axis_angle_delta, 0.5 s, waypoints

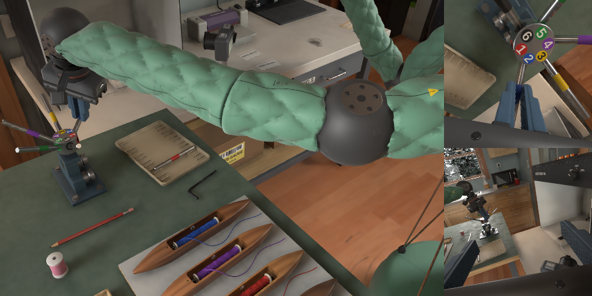R 641 -461 322, 93 36 -7, 36 -93 2, 110. L 1096 -32 156, 16 -23 -96, 94 -26 22, 9. Camera 807 681 643, -2 -77 -64, -100 2 0

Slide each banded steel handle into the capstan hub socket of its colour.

right position: 0.0 0.0 0.0; rotation: -0.87 0.26 0.42 0.1
left position: 0.1 0.2 -0.3; rotation: -0.92 -0.20 -0.33 0.1; gripper: 2.4
